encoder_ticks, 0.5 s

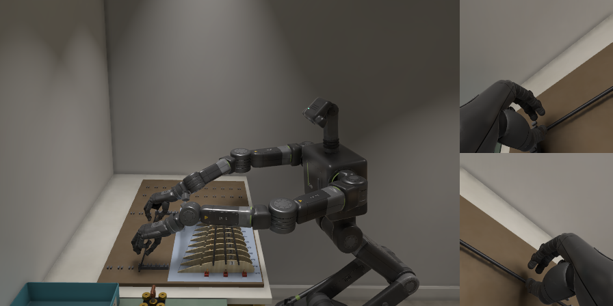R joints 96 0 -93 43 -141 58 -110, 778 -22 60, 31 -6 -95, 93 -16 32, 13, tips 15 33 124, 24 61 125, 6 61 125, -10 40 66, -21 39 59. L joints 93 22 -82 38 73 -34 11, 818 222 62, 32 -5 -95, -93 16 -32, 14, tips 15 -33 124, 24 -61 126, 6 -61 126, -10 -40 66, -21 -39 59. Torso joints 194. Base. Camera 805 1477 820, -21 -93 -31, -98 20 4
3142,2045,990,2535,449,2705,799,13,15,33,124,24,61,125,6,61,125,-10,40,66,-21,39,59,3106,2299,1113,2485,2878,1658,2173,14,15,-33,124,24,-61,126,6,-61,126,-10,-40,66,-21,-39,59,194,0,0,2048

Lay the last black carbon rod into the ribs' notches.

3120,2041,975,2527,427,2685,824,13,15,33,124,24,60,125,6,61,125,-10,40,66,-21,39,59,3079,2291,1118,2470,2870,1688,2168,14,15,-33,124,24,-61,126,6,-61,126,-10,-40,66,-21,-39,59,194,0,0,2048
